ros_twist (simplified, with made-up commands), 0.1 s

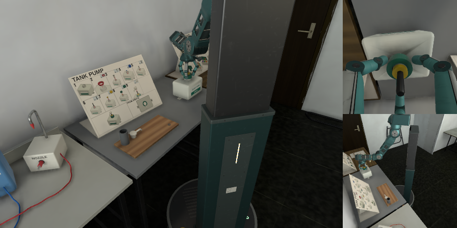R 535 8 135, -1 0 -100, -10 100 1, 58, tips 0 -37 152, 32 19 152, -32 19 153. Base. Camera -737 350 692, 83 -15 -54, -20 -98 -3

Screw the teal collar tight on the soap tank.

twist: {linear: {x: -0.005, y: 0.004, z: 0.001}, angular: {x: 0.00, y: 0.01, z: 2.00}}
gripper: {position: 0.058}
thumb: {thumb_x: 0.000, thumb_y: 0.000, thumb_z: 0.000}
index: {index_x: 0.000, index_y: 0.000, index_z: 0.000}
middle: {middle_x: 0.000, middle_y: 0.000, middle_z: 0.000}
cmd_vel: {linear: {x: 0.000, y: 0.000}, angular: {z: 0.00}}
